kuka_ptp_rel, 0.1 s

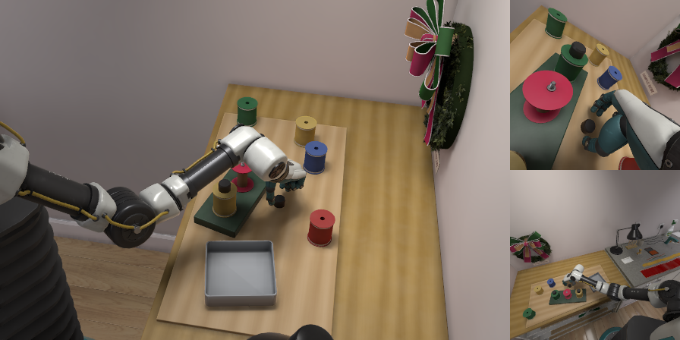R joints 35 16 67 25 -68 -16, 616 -334 927, 0 3 -100, 99 17 0, 47, tips 15 16 124, 24 78 125, 6 78 125, -10 41 65, -22 39 58. Torso joints 446. Base. Camera -198 -976 1945, 55 49 -67, 69 -73 3

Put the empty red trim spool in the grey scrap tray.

PTP_REL {A1 0.14, A2 1.00, A3 0.85, A4 2.84, A5 -1.38, A6 2.55}
GRIP(47.8)
SET_little({little_x 0.9, little_y 0.0, little_z -0.2})
